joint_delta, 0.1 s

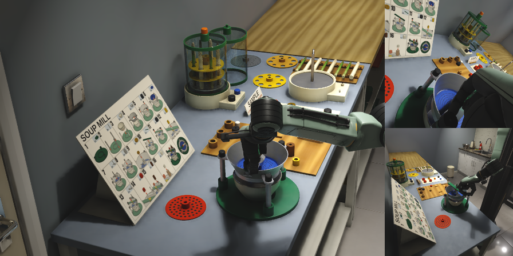R joints -43 16 95 -42 -112 83, 520 231 166, 2 -3 -100, 56 -83 3, 10, tips 22 36 128, 24 75 131, 8 54 76, -14 52 68. Torso joints 826. Base. Camera -66 1457 1059, 46 -74 -49, -87 -50 -6

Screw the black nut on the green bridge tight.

R500500501500499500490t501505498i500494498m500500500r500500500 B500500500
